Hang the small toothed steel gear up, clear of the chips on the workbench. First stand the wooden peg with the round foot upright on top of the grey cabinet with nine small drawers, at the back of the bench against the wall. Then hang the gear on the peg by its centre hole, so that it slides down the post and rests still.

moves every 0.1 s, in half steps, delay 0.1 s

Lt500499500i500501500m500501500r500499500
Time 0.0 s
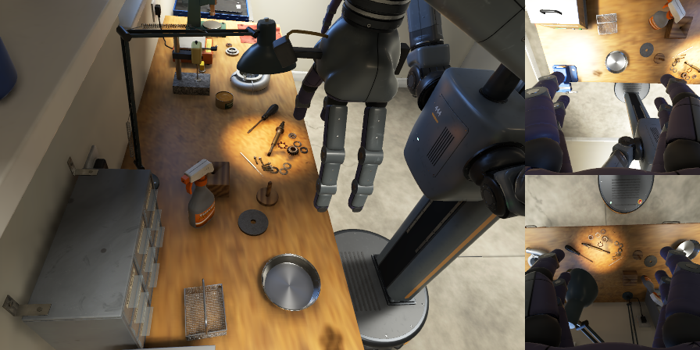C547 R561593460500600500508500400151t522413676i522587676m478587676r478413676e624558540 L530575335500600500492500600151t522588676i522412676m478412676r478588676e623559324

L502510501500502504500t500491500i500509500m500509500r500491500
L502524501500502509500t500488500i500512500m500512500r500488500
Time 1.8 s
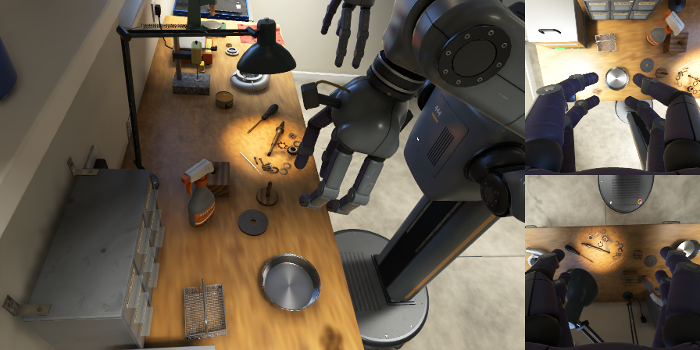C547 R561593460500600500508500400151t522413676i522587676m478587676r478413676e624558540 L532590332477597500495498600050t522538676i522468676m478468676r478532676e642567306

L511496474504492502500t500492498i500514497m500514497r500486497
L512496473505490503500t500497500i500501500m500501500r500499500
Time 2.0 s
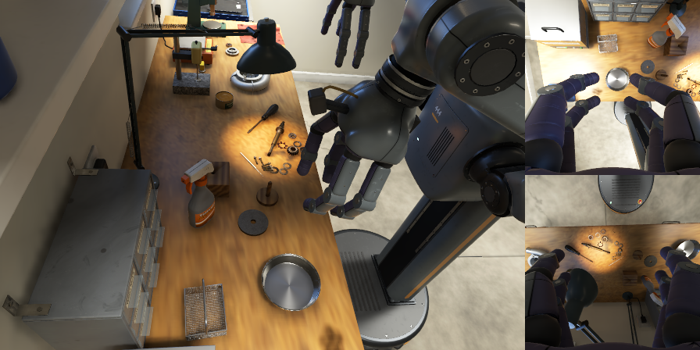C547 R561593460500600500508500400151t522413676i522587676m478587676r478413676e624558540 L533590329476597501492497600044t522536675i522472675m478472675r478528675e643568305

L511498470506488506500t500491498i500510497m500510497r500490497e524508488
L513500466506488506500t500498501i500493501m500493501r500507501e526508489
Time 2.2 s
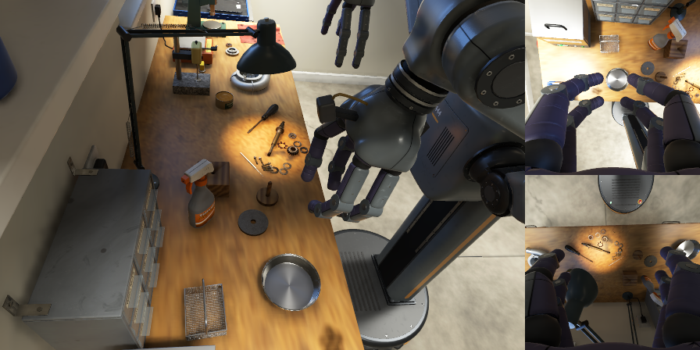C547 R561593460500600500508500400151t522413676i522587676m478587676r478413676e624558540 L534590326474596502487494599037t522531675i522475675m478475675r478525675e646570303

L517498464507486504500r500506501e525514486
L518500462509486505500e525518484
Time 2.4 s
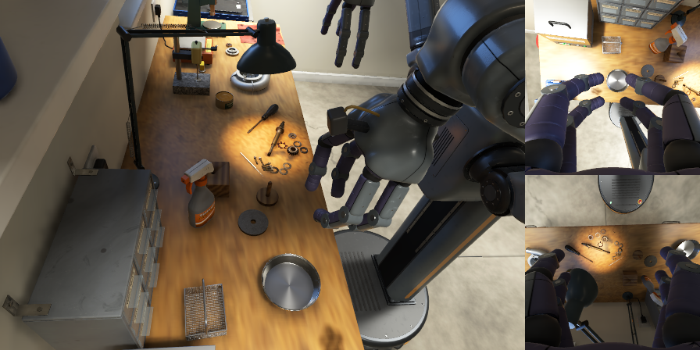C547 R561593460500600500508500400151t522413676i522587676m478587676r478413676e624559540 L536590322472596503482491598039t522530676i522473675m478473675r478527675e649571302

L516502461509486505500i500497501m500497501e527520483
L519504460509484505500e528522481
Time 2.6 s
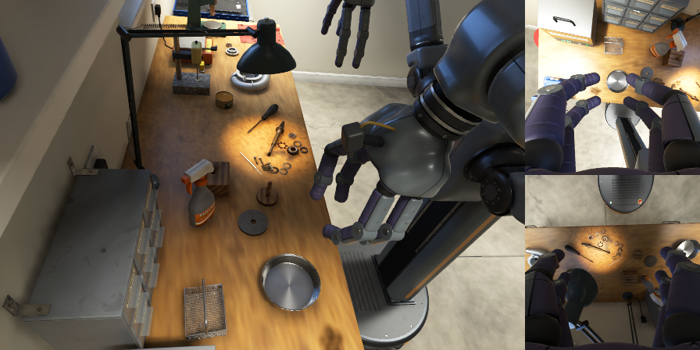C547 R561593460500600500508500400151t522413676i522587676m478587676r478413676e624559540 L537590318470595505477487597042t522531676i522470676m478470676r478530676e652573300

L519504460511484506500e528524481
L519508460512484507500e528528481
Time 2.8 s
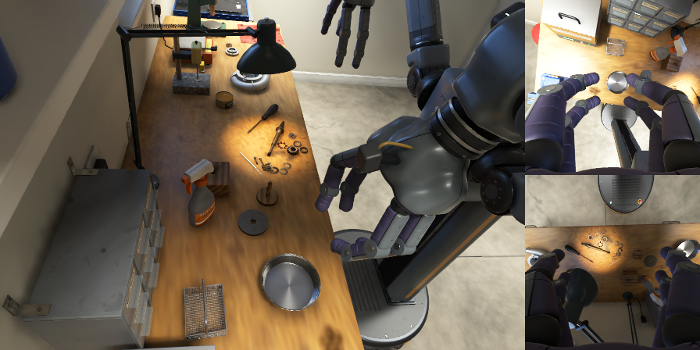C547 R561593460500600500508500400151t522413676i522587676m478587676r478413676e624559540 L539590313467594507471483594042t522531676i522469676m478469676r478530676e655576297

L518512462513484505500e528530481
L517514464513484505500e526532480
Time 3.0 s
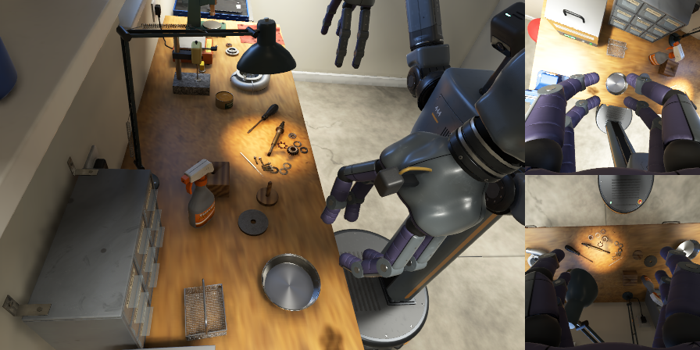C547 R561593460500600500508500400151t522413676i522587676m478587676r478413676e624559540 L541591309464593510466477591042t522531676i522469676m478469676r478530676e658580295

L516516465516484504500e525538479
L516518470516484504500e522540480
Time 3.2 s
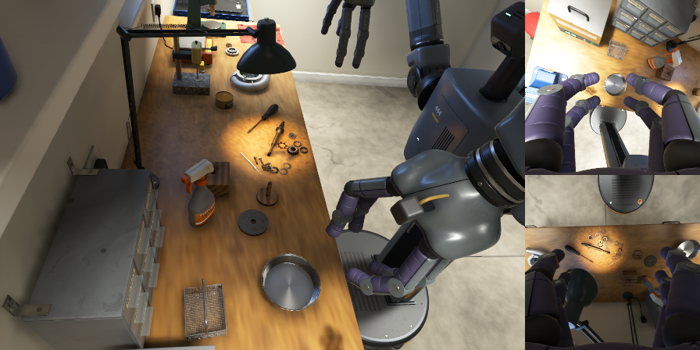C547 R561593460500600500508500400151t522413676i522587676m478587676r478413676e624558540 L543593305462591514461471587042t522531676i522469676m478469676r478530676e661584293

L512522473516486504500e521542482
L509524478518486505500e517544482
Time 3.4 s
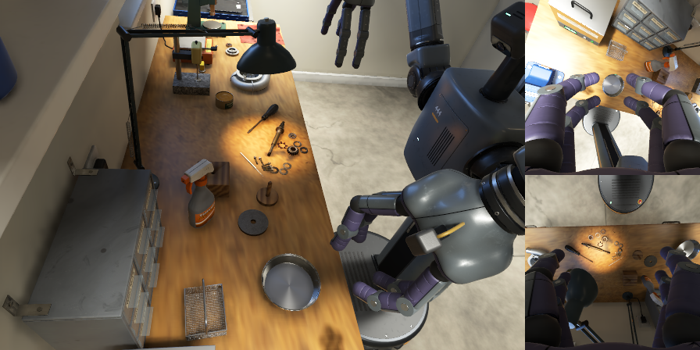C547 R561593460500600500508500400151t522413676i522587676m478587676r478413676e624558540 L544595302459590517457465583042t522531676i522469676m478469676r478530676e663589291

L507526483519486503500e514546482
L503526490519488503500e507548483
